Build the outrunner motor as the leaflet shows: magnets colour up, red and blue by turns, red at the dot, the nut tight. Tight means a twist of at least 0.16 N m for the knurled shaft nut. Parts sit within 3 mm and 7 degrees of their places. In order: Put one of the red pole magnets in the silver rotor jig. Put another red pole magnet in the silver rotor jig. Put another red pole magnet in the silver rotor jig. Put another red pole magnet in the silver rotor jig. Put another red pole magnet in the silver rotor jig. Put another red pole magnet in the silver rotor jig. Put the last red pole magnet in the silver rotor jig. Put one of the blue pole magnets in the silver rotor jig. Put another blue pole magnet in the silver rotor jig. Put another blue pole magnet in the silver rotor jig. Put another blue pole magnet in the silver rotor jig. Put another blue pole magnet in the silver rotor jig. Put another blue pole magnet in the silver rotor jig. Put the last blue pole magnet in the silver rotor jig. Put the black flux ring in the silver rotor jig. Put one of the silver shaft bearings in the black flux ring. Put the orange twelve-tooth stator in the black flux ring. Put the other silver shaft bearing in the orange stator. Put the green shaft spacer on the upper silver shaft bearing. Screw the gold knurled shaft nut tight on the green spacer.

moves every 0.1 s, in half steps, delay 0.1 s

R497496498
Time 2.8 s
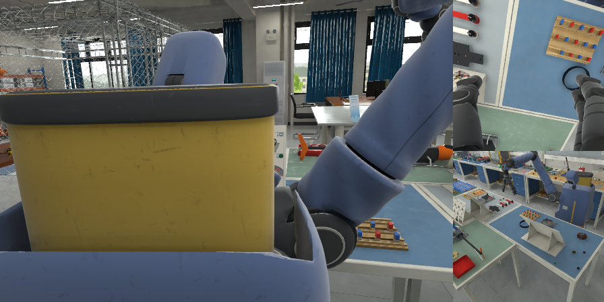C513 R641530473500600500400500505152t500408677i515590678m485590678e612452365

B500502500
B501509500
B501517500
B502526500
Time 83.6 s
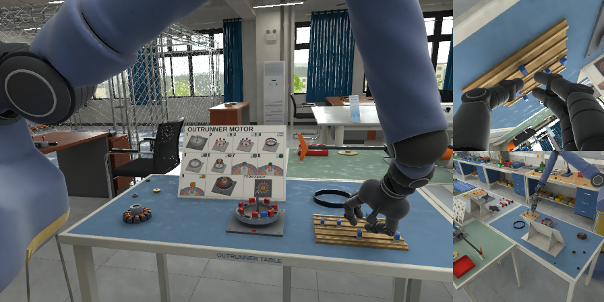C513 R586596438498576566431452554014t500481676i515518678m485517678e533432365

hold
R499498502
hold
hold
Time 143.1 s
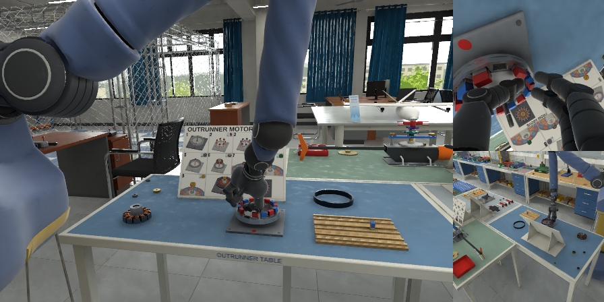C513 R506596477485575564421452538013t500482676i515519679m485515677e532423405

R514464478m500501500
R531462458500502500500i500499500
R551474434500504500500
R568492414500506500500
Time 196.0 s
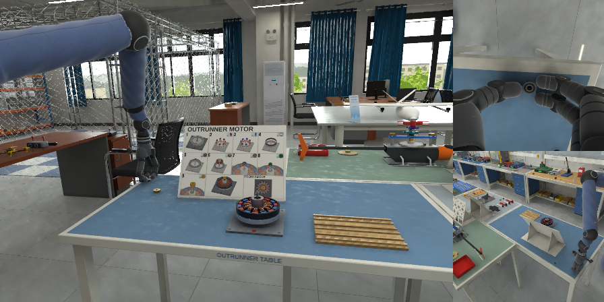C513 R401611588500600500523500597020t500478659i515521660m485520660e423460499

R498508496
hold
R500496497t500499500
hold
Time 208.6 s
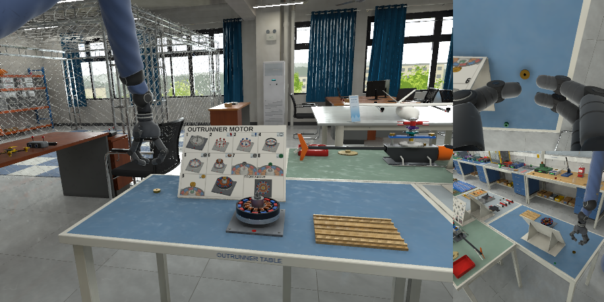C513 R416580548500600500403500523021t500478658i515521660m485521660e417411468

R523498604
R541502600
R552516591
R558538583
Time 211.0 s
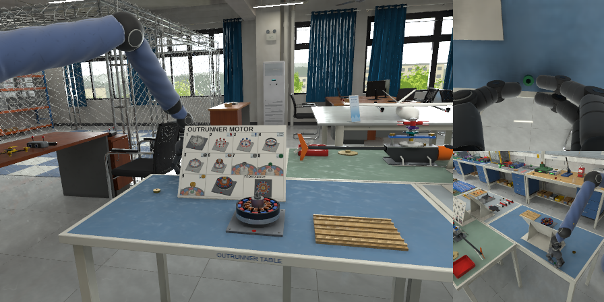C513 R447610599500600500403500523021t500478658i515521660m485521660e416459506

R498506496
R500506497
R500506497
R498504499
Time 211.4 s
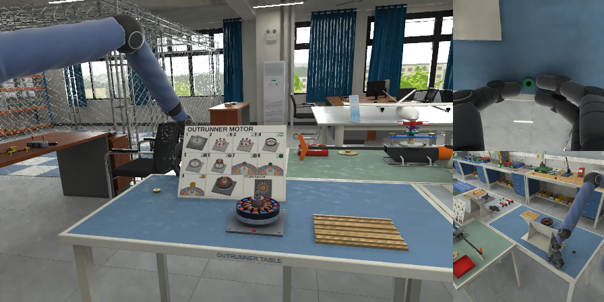C513 R447612599500600500403500523021t500478658i515521660m485521660e416460506

R500496497
Rt500501501
hold
hold
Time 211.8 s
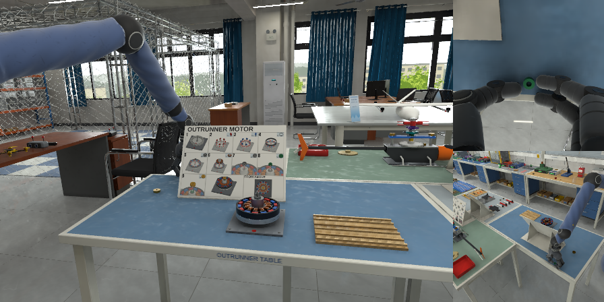C513 R448612599500600500403500523020t500478658i515520660m485520660e416461507

R497496498
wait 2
R497494498t500499500
R497492498t500505500i500495500m500495500
hold
Ri500495500m500495500
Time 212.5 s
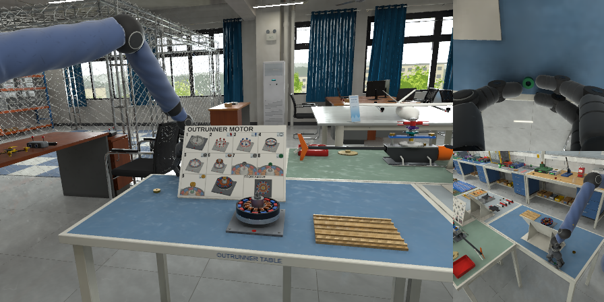C513 R447612599500600500403500523016t500480659i515519660m485518660e416460506

R500494497t500504500i500495500m500495500
Rt500498500i500499500m500495500
Ri500500499m500495500
Rm500495500
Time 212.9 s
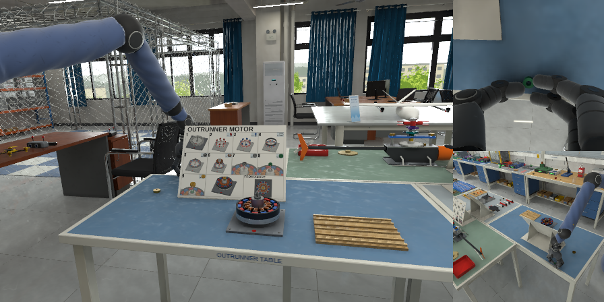C513 R447611599500600500403500523009t500483659i515516661m485513660e416460506

Ri500501500m500495500
Rt500502499i500499500m500500499
Rt500503499i500498500m500501500
Rt500506500i500495500m500498500
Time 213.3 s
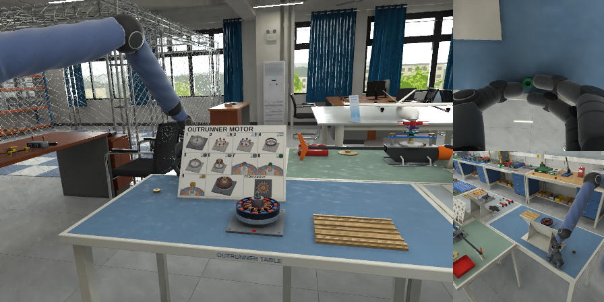C513 R447611599500600500403500523008t500482658i515516660m485509659e416460506

Rt500501500i500500501m500500501
Rt500502499i500499499m500499500
Ri500498498
Rt500503498i500496498m500498499
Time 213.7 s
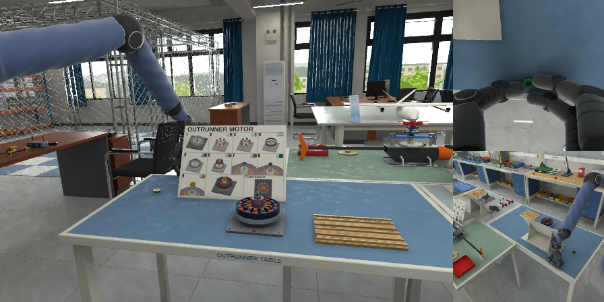C513 R447611599500600500403500523006t500483659i515516661m485508660e416460506

Rt500503499
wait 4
R498496496
R498494496
hold
hold
hold
R498492496
R498488496
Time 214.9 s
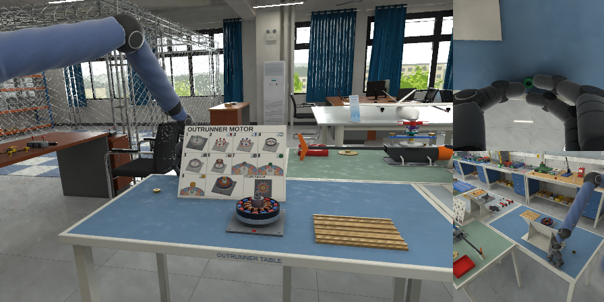C513 R447611599500600500403500523005t500483659i515516661m485507659e416460506

R493480492
R485472484
R465468467
R447468451
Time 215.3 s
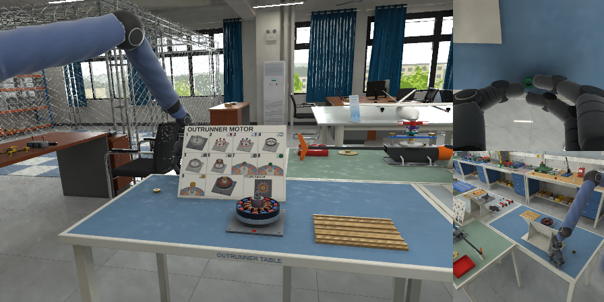C513 R446608597500600500403500523005t500483659i515516661m485507659e417457504

R436468435e508452469
R432470427e506450468
R431470422e513456462
R433470419e516462457
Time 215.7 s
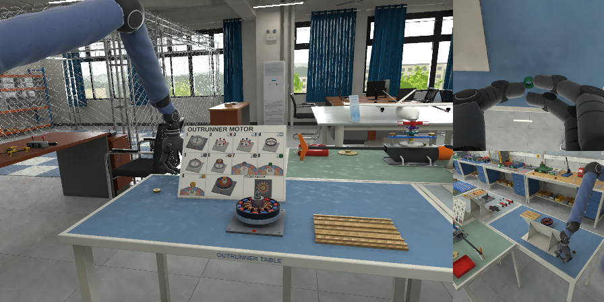C513 R433602585500600501403500523005t500483659i515516661m485507659e420444495

R437470414e516462455
R443470406e516462452
R453468398e517460446
R464468394e515458442
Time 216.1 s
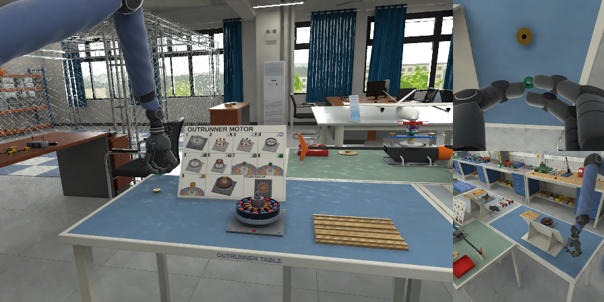C513 R420596567501600501403500523005t500483659i515516661m485507659e424433482

R485468392e516458437
R511468391e514458433
R536470397e510458433
R557468405e505460436
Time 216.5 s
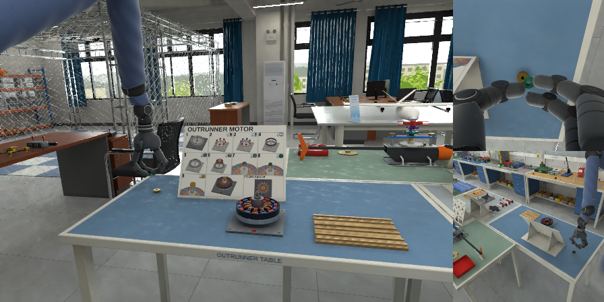C513 R417590544501600501403500523005t500483659i515516661m485507659e427422467

R572470416e504464441
R580470425e504470448
R585478431e505480456
R592486436e507490463
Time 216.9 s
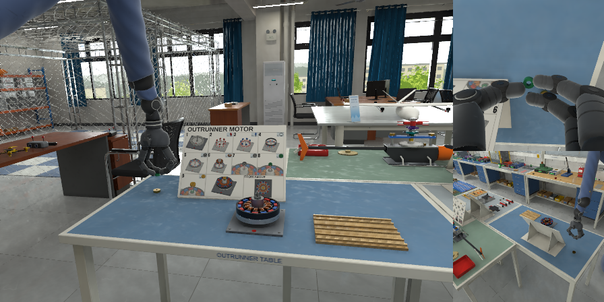C513 R431584526500600501403500523005t500483659i515516661m485507659e427413452

R594492440e509498472
R595496446e511504478
R596498447e515508483
R598496448e516510485
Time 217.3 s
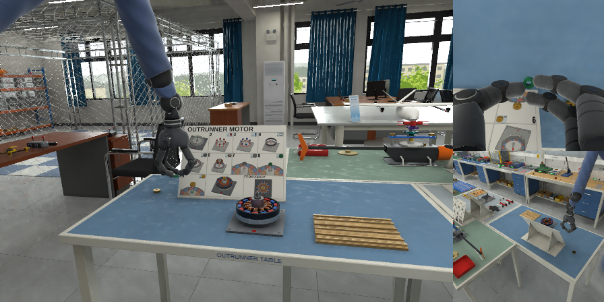C513 R451583513500600500403500523005t500483659i515516661m485507659e428410444

R598496448e517514487
R597496449e517518490
R597496449e518522493
R600496449e521524495
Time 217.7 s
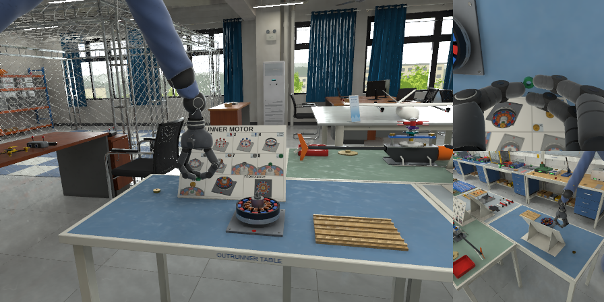C513 R470583504500600500403500523005t500483659i515516661m485507659e431411439

R598498451e524528495
R597498449e525530496
R597498449e526534499
R598494448
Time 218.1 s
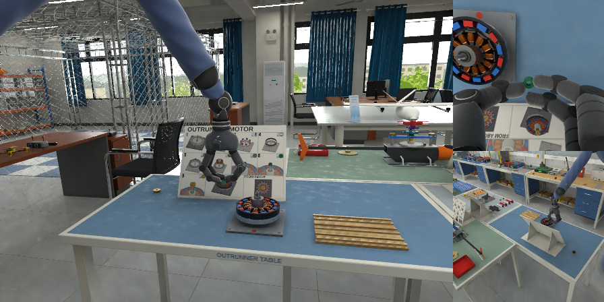C513 R494583492499600500403499523005t500483659i515516661m485507659e434414437

R590496449
R582498453
R560496465
R535496479
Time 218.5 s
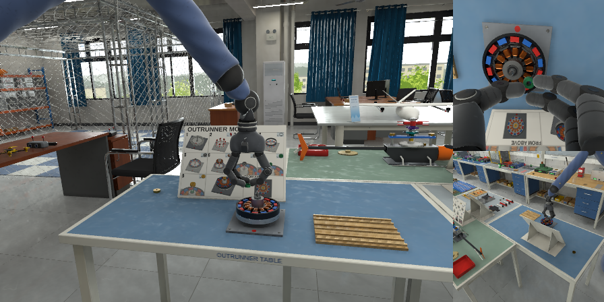C513 R514583482499600500403499523005t500483659i515516661m485507659e439420435

R513496489
hold
hold
hold
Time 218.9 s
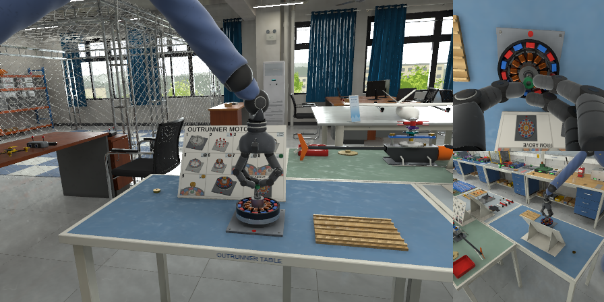C513 R519583479500600500403500523005t500483659i515516661m485507659e440421434

hold
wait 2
R499498502
hold
R497498500
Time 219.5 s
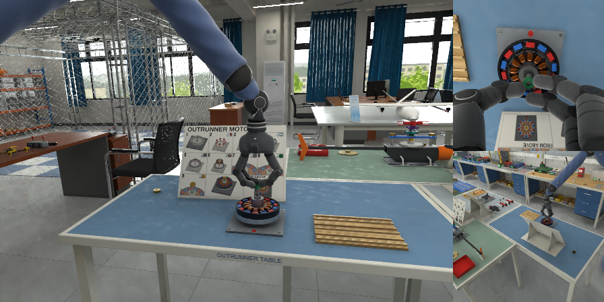C513 R519583479500600500403500523005t500483659i515516661m485507659e440421434

hold
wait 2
R498498499
R498500499
R498504499
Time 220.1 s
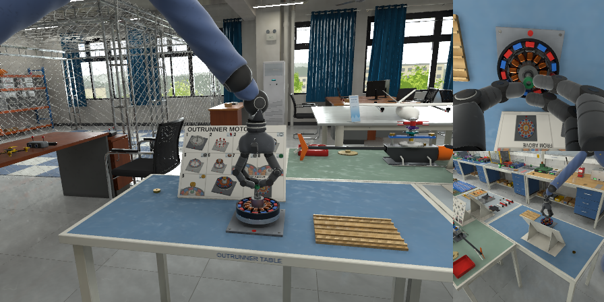C513 R519583480500600500403500523005t500483659i515516661m485507659e440421434

R498506499
R498508499
R498508499
R498508499
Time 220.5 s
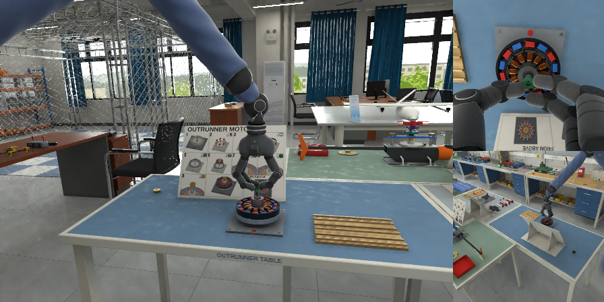C513 R519585480500600500403500523005t500483659i515516661m485507659e441422435

R498508499
R498508499
R498508499
R498508499
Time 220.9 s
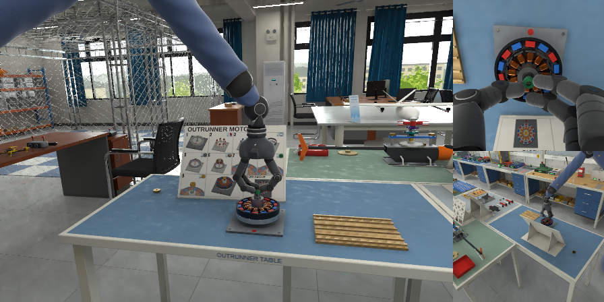C513 R519588480500600500403500523005t500483659i515516661m485507659e442424435

R498508499
R498508499
R498506499
R498502499
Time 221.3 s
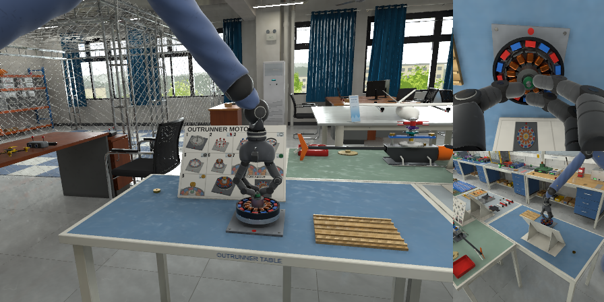C513 R519590480500600500403500523005t500483659i515516661m485507659e442426435

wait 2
R498496499t500502499i500498499
R498494499t500501500i500499500
Rt500499500i500501500m500501500
Rt500497500i500503500m500503500
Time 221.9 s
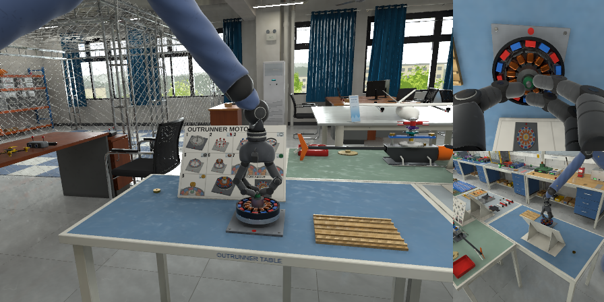C513 R519590480500600500403500523005t500483659i515516661m485507659e443426435

Rt500496500i500504500m500504500
Rt500498500i500502500m500509501
Ri500500499m500508501
R497494498t500501499
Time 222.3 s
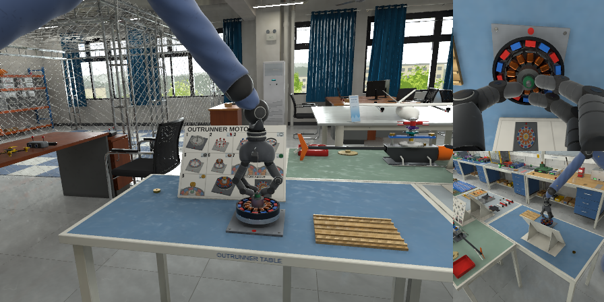C513 R519590480500600500403500523013t500480659i515519661m485513660e443426435

R497486498m500503500
R496472499i500499500
R492446501500496500500
R478426506500490500500t500496500i500504500m500505500
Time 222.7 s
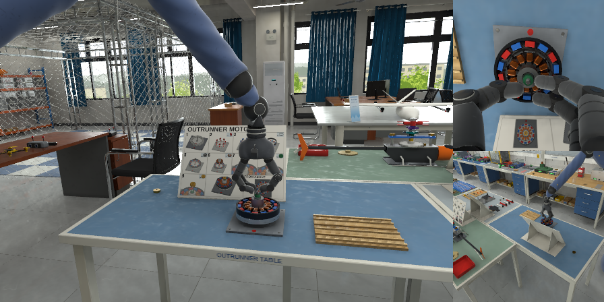C513 R518586480500600500403500523014t500481659i515518660m485517660e441424435

R450424518500474500500t500493500i500507500m500508500
R420442528500458500500t500493500
R400468541499446502500e454458543
R390488545499440502500e455468551
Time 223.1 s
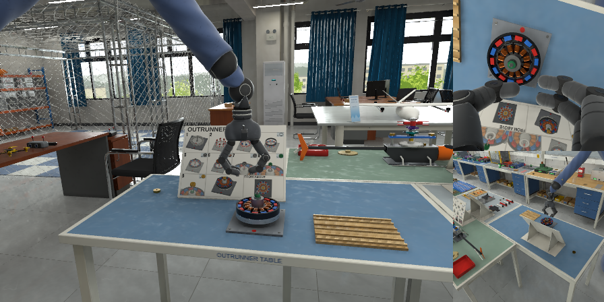C513 R506573484501600500400501500027t500474659i515524660m485524660e432411435

R387498549500438503500e456474552
R389496550500438503500
R391496554500438503500
R393496558502438501500
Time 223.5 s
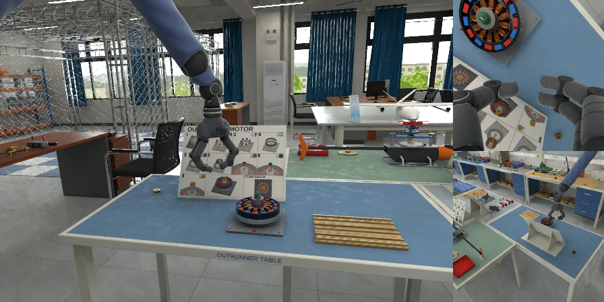C513 R482572495501600500411500455029t500473658i515525660m485525660e420402446

R396496560502440501500
R399496563500440503500
R403496568500438503500e458496564
R407498573502438501500e472502549
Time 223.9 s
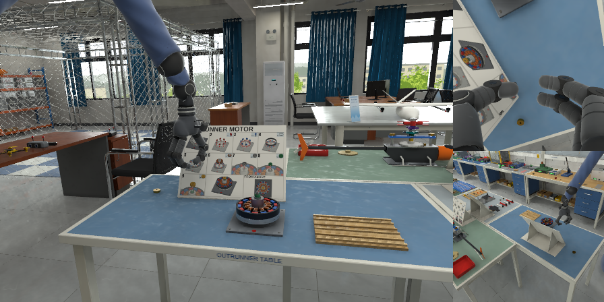C513 R463572507501600500435500424029t500473658i515525660m485525660e409397457

R409498577500438500500e514516508
R412498579502438501500e550530480
R414496583502438501500e553540489
R414496586500440500500e543546512
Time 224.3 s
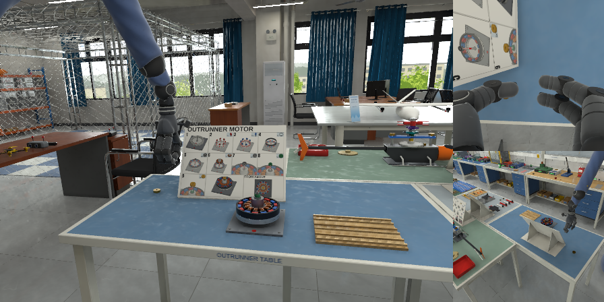C513 R441573526500600500483500402029t500473658i515525660m485525660e408398460

R416496590500440500500e512536544
R423498585500444500500e496530556
R440500565500456500500e506532542
R459502542502470501500e511530528
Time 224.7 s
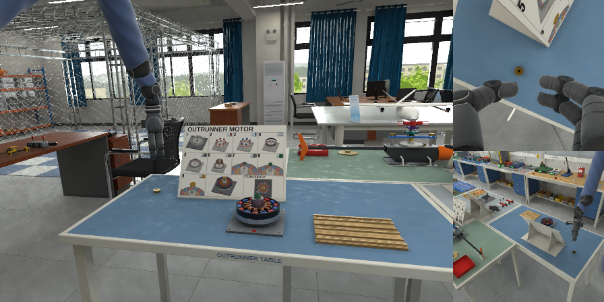C513 R424573545501600499525499403029t500473658i515525660m485525660e411403466

R481518519502484501500e510530527
R495540504e516540529
R498560499e525552533
R500572497e527558537
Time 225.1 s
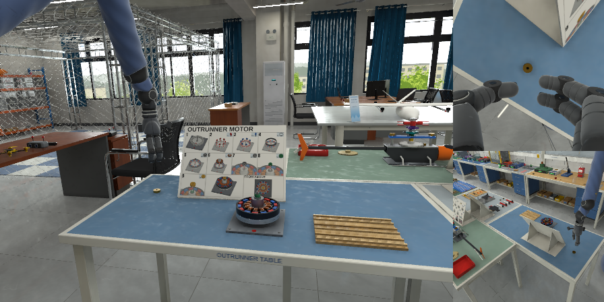C513 R421579550500600500535499406029t500473658i515525660m485525660e412409471

R500578497e528562540
R500578497e527566537
R498574496e525564533
R498566496e523560529
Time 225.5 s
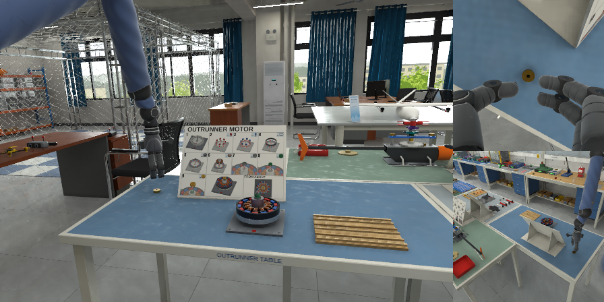C513 R421597550500600499535499406029t500473658i515525660m485525660e417420479

R498542499e518546523
R500522497e512530514
R498506496e507518508
R498500496e504514505
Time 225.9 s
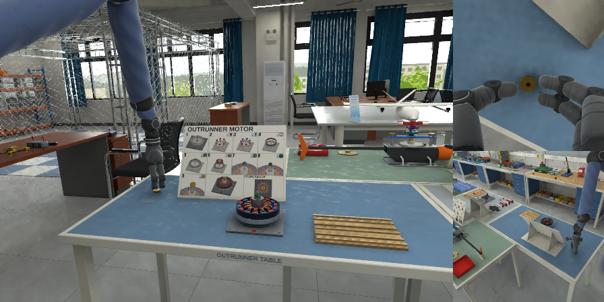C513 R421605550500600500535500406029t500473658i515525660m485525660e420428483

hold
hold
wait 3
R499496494
hold
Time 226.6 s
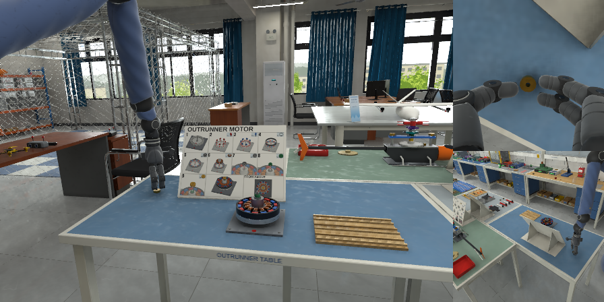C513 R421606550500600500535500406029t500473658i515525660m485525660e420428483

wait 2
R498498499
R497502500
R496506502
R497506500
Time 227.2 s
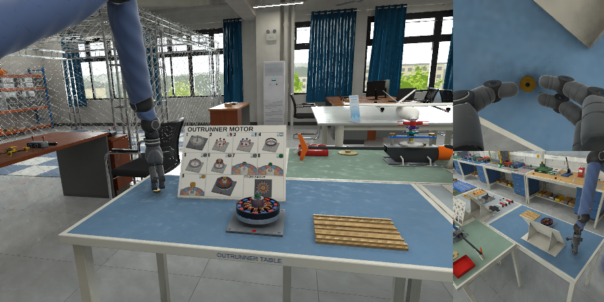C513 R420606550500600500535500406029t500473658i515525660m485525660e420429483

R497506500
R498506499
R500506497
R500506497
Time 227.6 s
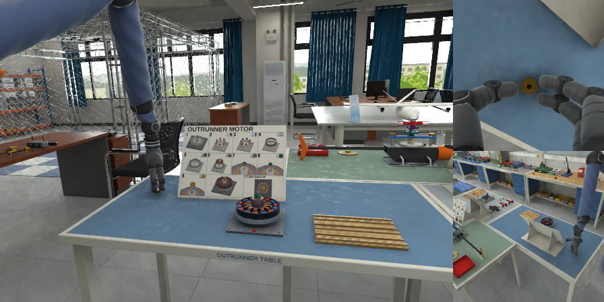C513 R420608550500600500535500406029t500473658i515525660m485525660e421431484

R498508499
R498508499
R500508497
R500506497
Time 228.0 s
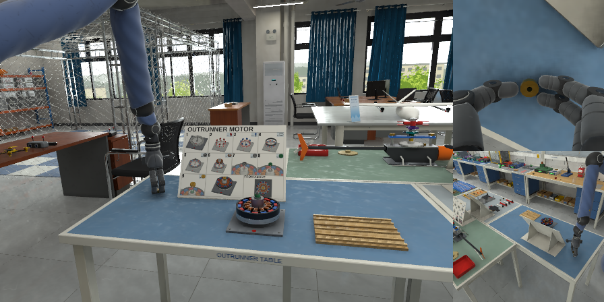C513 R420611550500600500535500406029t500473658i515525660m485525660e421433485

R500506497
R500496497
hold
hold
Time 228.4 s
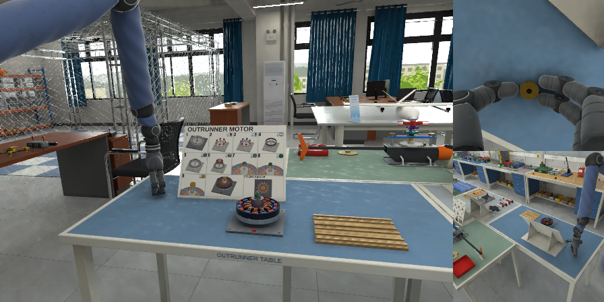C513 R420612550500600500535500406029t500473658i515525660m485525660e422434485

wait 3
Rt500504500i500498500m500498500
Rt500506500i500495500m500495500
hold
Rt500504500i500495500m500495500
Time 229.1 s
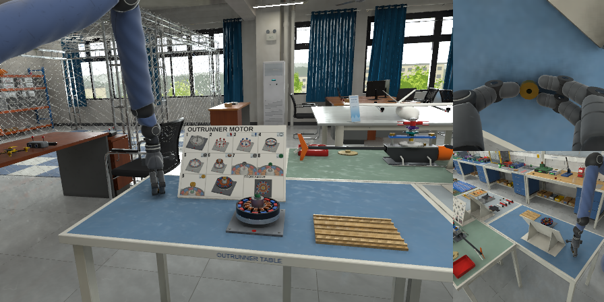C513 R420612550500600500535500406024t500476658i515523660m485523660e422433485

Rt500498500i500495500m500501500
Rt500498500i500500501m500499500
Rt500500499i500500499m500498499
Rt500503499
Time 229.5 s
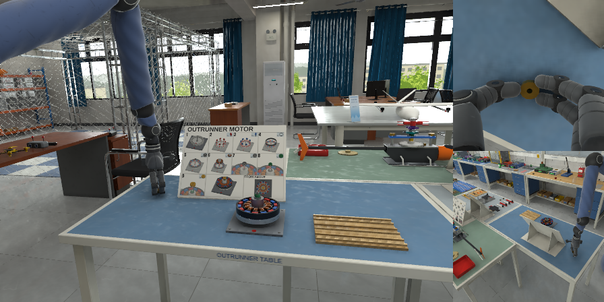C513 R420612550500600500535500406022t500476659i515519660m485522660e422433485

Rt500502499
Rt500502499
Ri500499500
Rt500502499i500498500m500498499
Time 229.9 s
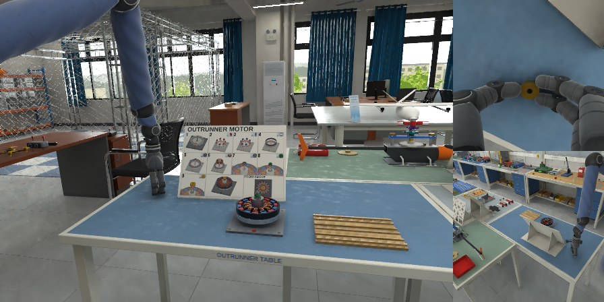C513 R420612550500600500535500406021t500477658i515520659m485521660e422433485

hold
hold
R498486499m500497499
R498474499
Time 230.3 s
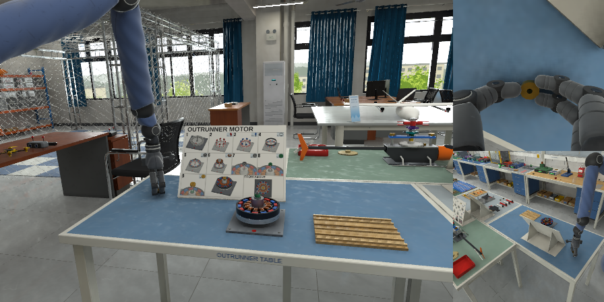C513 R420612550500600500535500406020t500477658i515519660m485521660e422433485

R498448499
R498422496t500503499
R497404498i500498499
R498402496
